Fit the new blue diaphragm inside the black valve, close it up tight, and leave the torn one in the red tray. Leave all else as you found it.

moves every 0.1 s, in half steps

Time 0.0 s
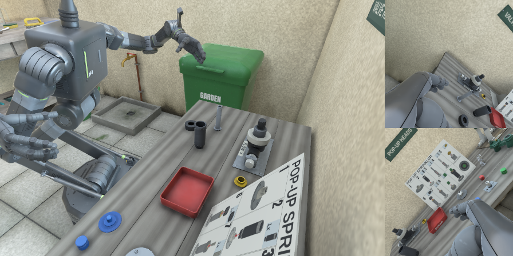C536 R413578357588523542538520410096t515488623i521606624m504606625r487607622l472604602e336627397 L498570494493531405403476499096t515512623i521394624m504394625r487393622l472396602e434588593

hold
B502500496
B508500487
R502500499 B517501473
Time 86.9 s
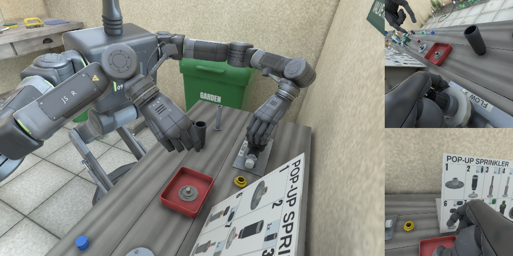C536 R499578348535591524557500418025t515520624i516574625m507544574r490540566l478539559e403568324 L557605392499600500585501553068t515494625i521411626m504411626r488416622l473415609e548563471

hold
hold
hold
L499498503501496497500t502469496i500518499m501512498
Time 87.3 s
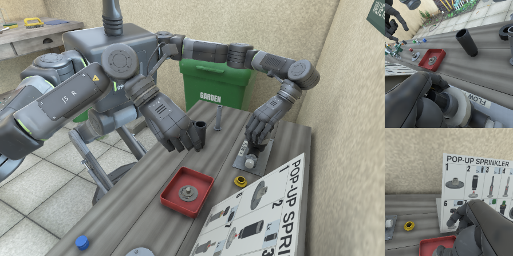C536 R499578348535591524557500418025t515520624i516574625m507544574r490540566l478539559e403568324 L557605392499600500589501546068t514494625i521411626m504411626r488416622l473415609e547563469

L499498503501494497500t500489500i500506500m500504500
L499498503500494500500t500501500i500499500m500499500r500499500
L499498503500486500500i499498500m500499500r500498500l500498500
L501498502499448498500t501501500i499498500m500498500r500497500e515494558
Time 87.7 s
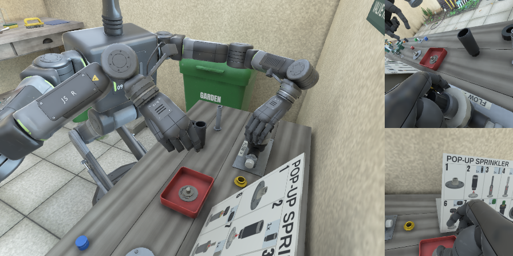C536 R499578348535591524557500418025t515520624i516574625m507544574r490540566l478539559e403568324 L557605392499600500586501551072t513497625i521409626m504410626r487415622l472414609e548563470

L501498502501410497500t501501500i500498500m500498500r500497500
L499498504500392500500m500498500l500499500
L499498503498392501500l500499500e508472590
L498498501497400499500l500499500
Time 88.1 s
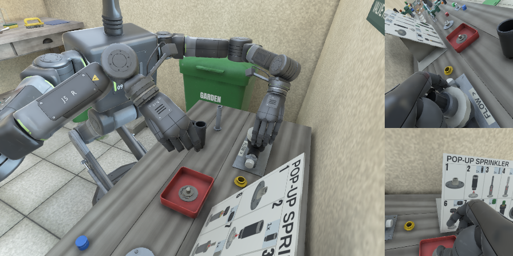C536 R499578348535591524557500418025t515520624i516574625m507544574r490540566l478539559e403568324 L557605393500600501538499593075t514498625i521407626m504408626r487413622l472412609e550561488

L498496501497408499500t501501500i500501500m500499500r500498500l500497500
L496498501498412501500e498462526
L498498501498414501500i499500500r500494500l501496499e496452508
L498498501500414500500l500496498
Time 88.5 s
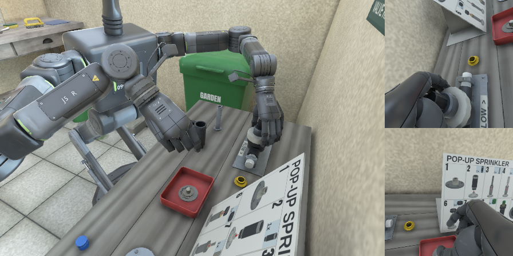C536 R499578348535591524557500418025t515520624i516574625m507544574r490540566l478539559e403568324 L557605393500600501477499597076t515499625i521408626m504407626r487410622l472408608e550552494

L498498501500412500500
L498498501500402500500t500501500e495476453
L498498501500394500500i501500500
L500498500500388500500e488474418
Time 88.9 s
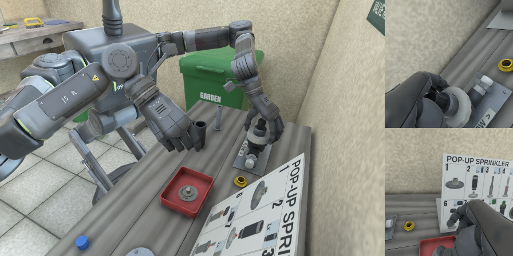C536 R499578348535591524557500418025t515520624i516574625m507544574r490540566l478539559e403568324 L557605393500600501423499564077t515499625i521407626m504407626r487406622l473409608e549547487

L500500500500382500500
L500498500500378500500
L498498501502376499500e471504390
L496500501502378499500e461492393
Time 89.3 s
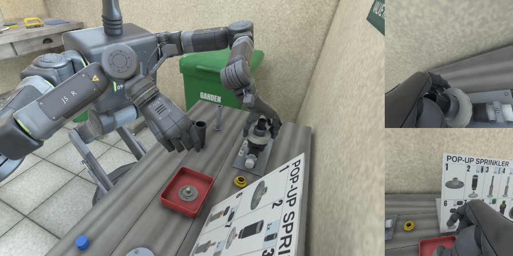C536 R499578348535591524557500418025t515520624i516574625m507544574r490540566l478539559e403568324 L557605392500600499401500488077t515500625i521407626m504407626r487406622l473409608e545545467

L496500501503382501500e449470394
L496498501502414499500e457470426
L498496501500458500500
hold
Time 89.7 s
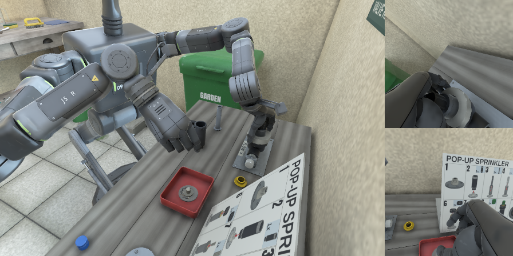C536 R498578348535591524557500418025t515520624i516574625m507544574r490540566l478539559e403568324 L557605392500600500424500435077t515500625i521407626m504407626r487406622l473409608e538541453

hold
hold
hold
L499498503500504500500i500501500m500501500r500501500l500502501
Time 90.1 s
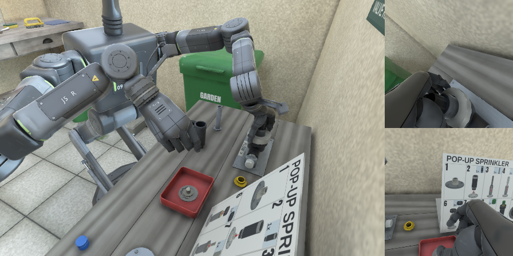C536 R499578348535591524557500418025t515520624i516574625m507544574r490540566l478539559e403568324 L557605392500600500424500435077t515500625i521407626m504407626r487406622l473409608e538541453

L499498503500506500500t500496500i500504500m500505500r500504500l500505501
L499498503500506500500i500504500
L498498501500506500500i500504500m500505500r500504500l499504500
L501498502500506500500t500502500i500499500m500505500r500504500l499504500
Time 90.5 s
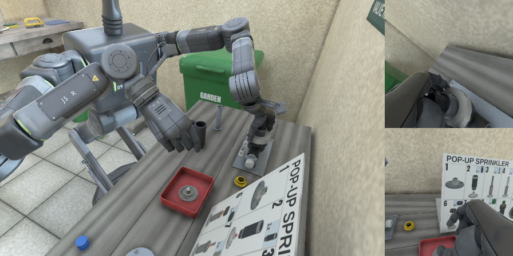C536 R499578348535591524557500418025t515520624i516574625m507544574r490540566l478539559e403568324 L557605392500600500422500438071t515497625i521410625m504412626r487411622l473415609e539541453

L501498502500506500500t500494500i500503500m500502499r500505500l500499500
L499498503500506500500t501475499i499512500m501505499
L498498501500514500500t502459494i499520499m501509499
L501498502500550500500t503456491i499523498m501512498e512480536
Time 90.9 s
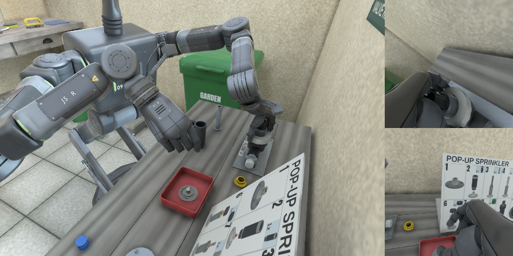C536 R499578348535591524557500418025t515520624i516574625m507544574r490540566l478539559e403568324 L557605392499600501417500445067t515494625i521411625m504412625r488415622l473414609e539540454

L501498502498588501500t503456491i499525498m501514498r500502500l500501500
L501498504497612499500m501515498r500503500l500502500
L501498504498620501500i499526498e533494603
L501498502500622500500
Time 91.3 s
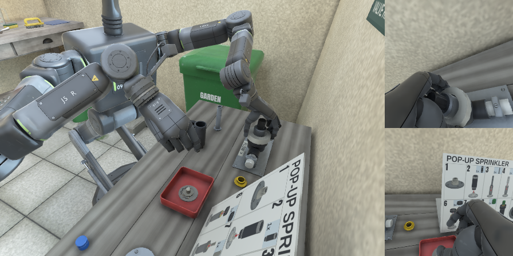C536 R499578348535591524557500418025t515520624i516574625m507544574r490540566l478539559e403568324 L557605392499600501401499516067t515494625i521411625m503412625r488418622l473416610e544537470

L501498502500620500500e524510606
L499498503498614501500
L499498503498606501500e511512579
L498498501498598501500
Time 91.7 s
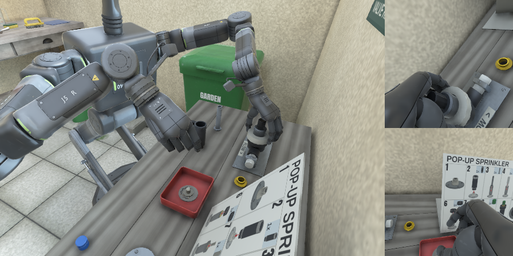C536 R499578348535591524557500418025t515520624i516574625m507544574r490540566l478539559e403568324 L557605393500600501433499574067t516493625i521410625m503412625r488418622l473416609e548540488

L498498501498590501500
L498498501498582501500
L498498501498580501500
L498498501498582501500t502458491i500527497e510556497
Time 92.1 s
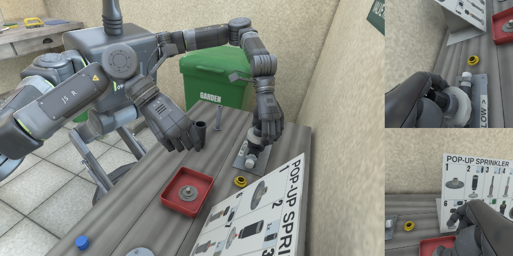C536 R499578348535591524557500418025t515520624i516574625m507544574r490540566l478539559e403568324 L557605393500600500491500600067t515493625i521410626m503412625r487418622l473416609e549546493

L498498501500582500500e510576484
L498498501500588500500e507588462
L498498501500600500500
L498498501500614500500
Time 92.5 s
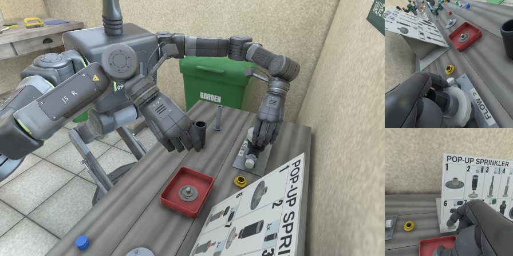C536 R499578348535591524557500418025t515520624i516574625m507544574r490540566l478539559e403568324 L557605392499600501552500586067t514493625i522411625m504412625r487418622l473416609e550560487

L496498501499620498500
L496498501498596501500
L497498503498552501500
L497498503500518500500
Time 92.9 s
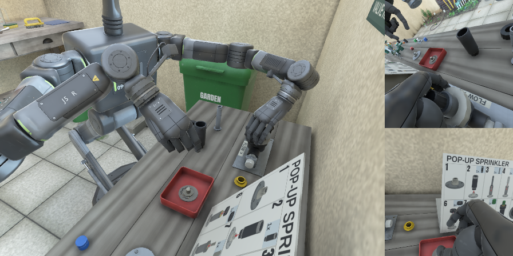C536 R499578348535591524557500418025t515520624i516574625m507544574r490540566l478539559e403568324 L557605392499600500588501547067t513494625i522411625m504412625r487418622l473416609e548563469

hold
hold
L499498503502496499500t504467495i499519499m500511499
Lt501489500i499507500m500504500
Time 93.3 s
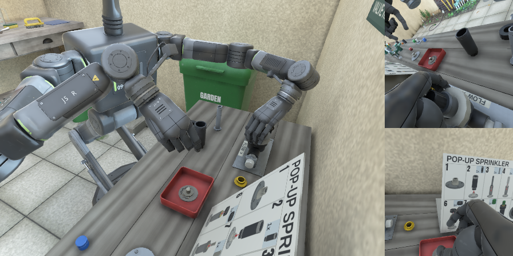C536 R499578348535591524557500418025t515520624i516574625m507544574r490540566l478539559e403568324 L557605392499600500588501547067t512494625i522411625m504412625r487418622l473416609e547563469

L499498503499494498500t500501500i500499500m500499500r500499500
L499498503499486498500i500499500m500499500r500498500l500498500
L501498502499448498500t501501500i500498500m500498500r500497500l500499500e515496558
L501498502500410500500t501501500i500498500m500498500r500497500l500497500
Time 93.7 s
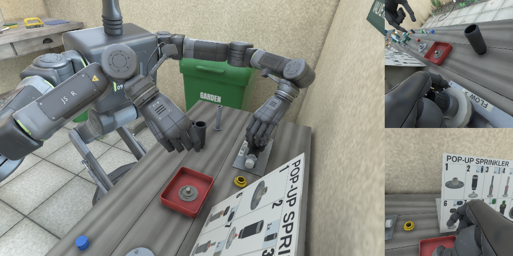C536 R499578348535591524557500418025t515520624i516574625m507544574r490540566l478539559e403568324 L557605392500600501575499566073t512497624i522409625m504410626r487416622l473414610e549563473

L499498504500392500500t502504500i500496500m500496500r500494500l500494499e515484606
L499496503498392501500t502504500i499496500r500491500l500493498e508468590
L498496501497400499500t502502500i499498500l500495498
L496498501497408499500i499501500l500497499
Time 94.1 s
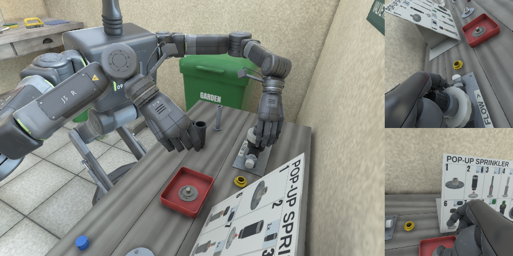C536 R499578348535591524557500418025t515520624i516574625m507544574r490540566l478539559e403568324 L557605392500600501515499599080t514500624i521405625m504406626r487407622l473408608e550558491

L496500501500412500500e498460526
L498498501498412501500e496454508
L498496501498414501500
L498496501498414501500e496468480
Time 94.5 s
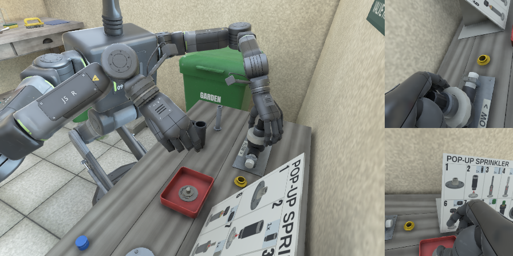C536 R499578348535591524557500418025t515520624i516574625m507544574r490540566l478539559e403568324 L557605393500600500457500590079t514500624i521406625m504406626r487406622l472405607e550550494

L498498501501406502500
L500498500500396500500e493476433
L500498500502388499500
L500500500502382499500e483482401
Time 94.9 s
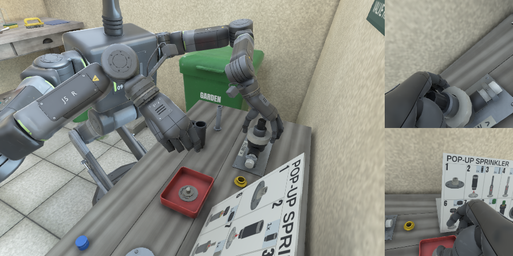C536 R499578348535591524557500418025t515520624i516574625m507544574r490540566l478539559e403568324 L557605393499600500409499541079t514500624i521406625m504406626r487406622l472405607e549545483

L498498501500378500500
L498498501500378500500e471500390
L498500501502378499500e463500392
L496502501503378501500e454486395
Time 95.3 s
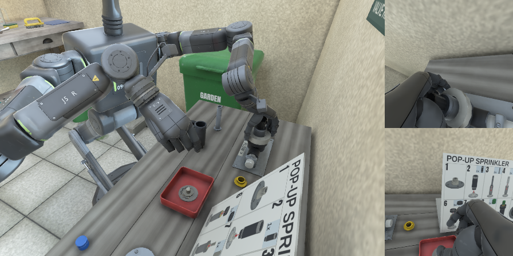C536 R499578348535591524557500418025t515520624i516574625m507544574r490540566l478539559e403568324 L557605392500600500408500460079t514500624i521406625m504406626r487406622l472405607e544544462

L494498502503410501500e459478425
L496498501502456499500
L499496503
hold
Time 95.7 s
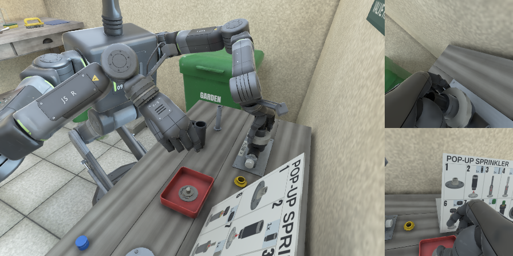C536 R499578348535591524557500418025t515520624i516574625m507544574r490540566l478539559e403568324 L557605393500600501424500434079t514500624i521406625m504406626r487406622l472405607e539542452

hold
L498500501500504500500t501496500i500504500m500504500r500503500l500503501e498492501
Lt501495500i500505500m500505500r500504500l500504502e496486499
L501498502498506501500t500495500i500505500r500504500
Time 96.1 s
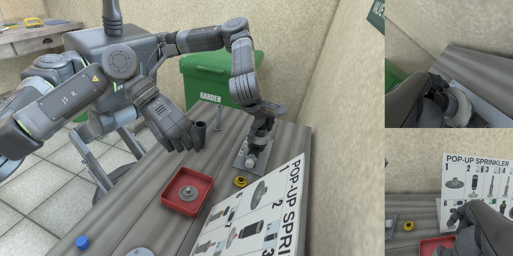C536 R499578348535591524557500418025t515520624i516574625m507544574r490540566l478539559e403568324 L557605392500600501423500436072t515497624i521410625m504410626r487410622l472408608e538540452

L501496502498506501500t500501500i501500500m500505500r500504500l500507501e497484505
L501498502500506500500t500498500i500501500m501500500r500505500l500504500
L498498501500506500500t500481500i500509500m501503499
L498498501500506500500t501464496i499517500m500507499
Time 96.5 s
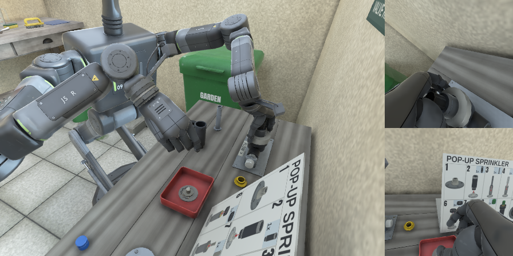C536 R499578348535591524557500418025t515520624i516574625m507544574r490540566l478539559e403568324 L557605392500600500421500439070t516496625i521411625m504411625r487415622l473417611e538538453

L501498502500514500500t502454491i499524498m500512498
L501498504500550500500t502456491m500513498
L501498504500590500500t503456490i499526497m501515498r500502500l499498498
L502498506498614501500
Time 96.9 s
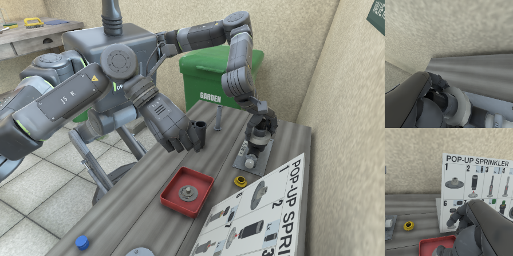C536 R498578348535590524557500418025t515520624i516574625m507544574r490540566l478539559e403568324 L556605392500600501403500476068t516494625i521410625m503411625r488416622l473416610e541537459

L501498504498620501500
L501498504498622501500e532504612
L501498504500620500500
L501498502498614501500
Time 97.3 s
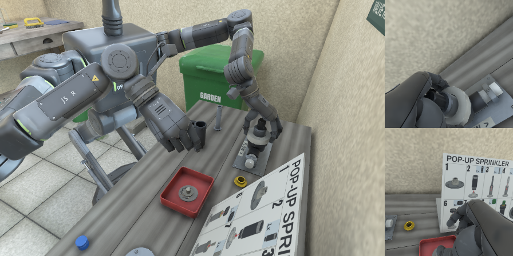C536 R499578348535591524557500418025t515520624i516574625m507544574r490540566l478539559e403568324 L557605393500600501416499554068t517493625i521410625m503411625r488417622l472415609e546538480

L501498502498608501500t501457490e514522582
L501498502498598501500
L501498502498590501500
L500498500498582501500
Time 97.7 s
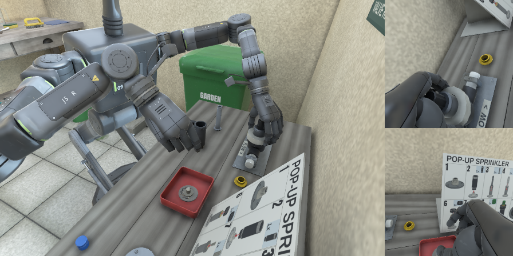C536 R499578348535591524557500418025t515520624i516574625m507544574r490540566l478539559e403568324 L557606393500600501465499594067t516493625i521410625m503411625r488417622l472415609e548542492

L500498500498580501500
L500496500498580501500e510560497
L500496500498582501500t500457490i500527498e510578484
L500496500500590500500e506588460
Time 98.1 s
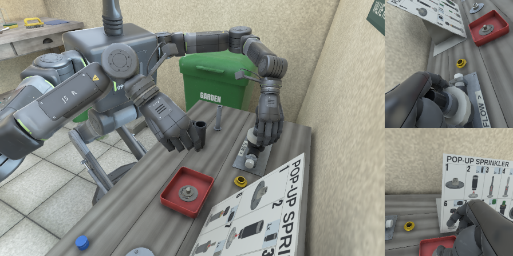C536 R499578348535591524557500418025t515520624i516574625m507544574r490540566l478539559e403568324 L557606393499600500519500598068t516493625i521410625m504411625r488417622l472415609e550553492

L498498501499602498500
L498498501500612500500
L498498501500618500500
L498498501500596500500
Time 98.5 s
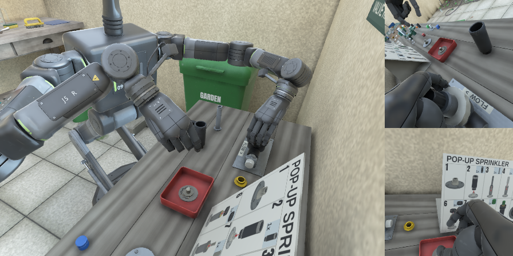C536 R499578348535591524557500418025t515520624i516574625m507544574r490540566l478539559e403568324 L557606393500600500581500559068t514493624i522410625m504410625r487416622l472415609e549563476

L496496501500554500500
L496496501
hold
hold
L496496501500498500500t503467495i499520499m500512499
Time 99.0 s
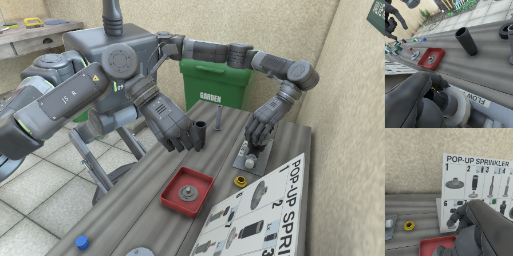C536 R499578348535591524557500418025t515520624i516574625m507544574r490540566l478539559e403568324 L557606393500600500588500547068t514493624i522410625m504410625r487416622l472415609e548563469

L498498501500496500500t501489500i500507500m500504500
L498498501500494500500t500501500i500499500m500499500r500499500
L498498501500486500500t500501500i500499500m500499500r500498500l500498500
L499498503500450500500t500501500i500498500m500498500r500497500l500497500e514496556
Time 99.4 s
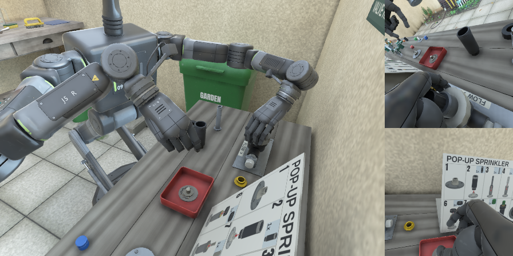C536 R499578348535591524557500418025t515520624i516574625m507544574r490540566l478539559e403568324 L557606392499600500586500551072t513497624i522409625m504409625r487416622l472414609e548564470

L499498503499410498500i500497500m500497500r500497500l500497500
L499498504499392498500t501504500i500494500m500494500r500493500l501497500
L499496503498394501500t502506500i499496500m500496500r500493500l501495499e507470588
L498498501498402501500t502503500i499499500m500499500
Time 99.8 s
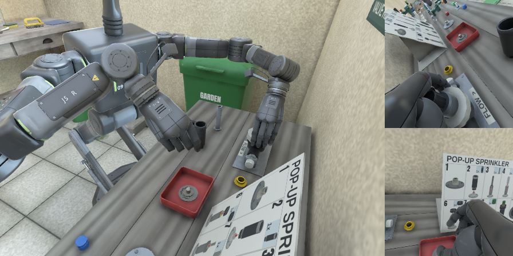C536 R499578348535591524557500418025t515520624i516574625m507544574r490540566l478539559e403568324 L557606393500600501538499593081t514501624i522404625m504404626r487408622l473409608e551561488

L496498501498408501500t501500500i499503500m500502500l500496499
L496500501500412500500
L498498501500412500500t500499500m500502500e496454508
L498498501500412500500
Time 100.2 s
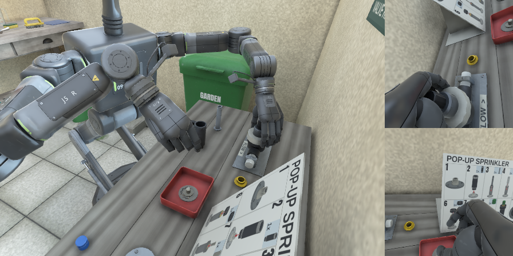C536 R499578348535591524557500418025t515520624i516574625m507544574r490540566l478539559e403568324 L557606393500600501478499598079t515501624i521406625m504406626r487407622l473407608e550553494

L498496501498410501500t500499500e496464474
L498498501498404501500
L500498500500394500500
L500498500500386500500e489480413
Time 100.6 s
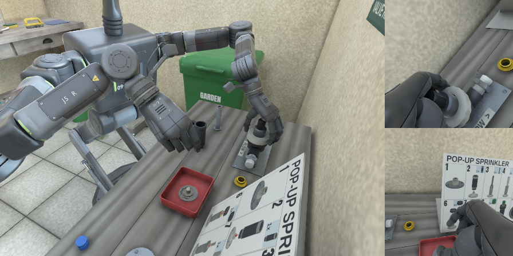C536 R499578348535591524557500418025t515520624i516574625m507544574r490540566l478539559e403568324 L557606393499600500423499564078t515500624i521407625m504407626r487407622l473407608e549548487

L500498500500380500500
L500498500502378499500e475488390
L498500501502376499500
L496500501502378499500e461492391
